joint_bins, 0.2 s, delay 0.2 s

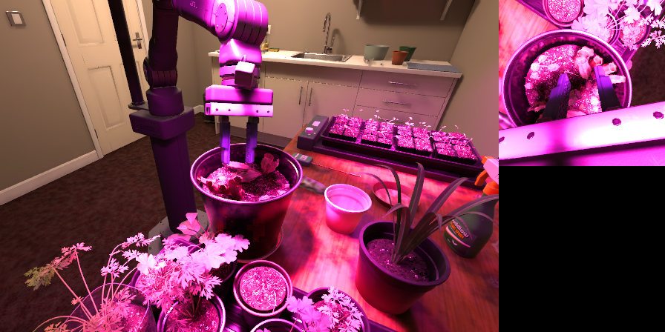R joints 32 52 48 -12 64 13, 643 -443 258, 13 -31 -94, -67 -72 14, 36. Camera 837 -780 476, -39 76 -52, 89 46 1

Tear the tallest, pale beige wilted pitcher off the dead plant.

129 131 128 128 125 128 83
